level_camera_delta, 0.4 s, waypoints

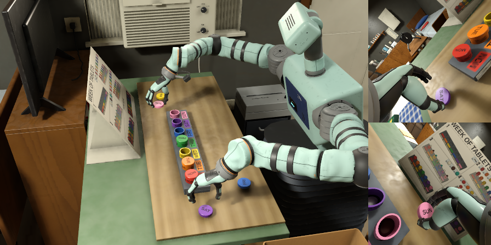R -108 785 1251, 0 100 0, -93 0 -38, 37, tips 13 15 104, 17 65 105, 3 65 105. L 55 800 759, -1 100 1, 100 0 8, 58, tips 12 -4 105, 17 -75 106, 4 -75 105. Base. Camera 871, -1 57 82, 100 1 0

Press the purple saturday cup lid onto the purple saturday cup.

R562503485500506500485t501510498i500493499m500496499 L503524493500500500501t500500500i500500500m500500500 B500500500
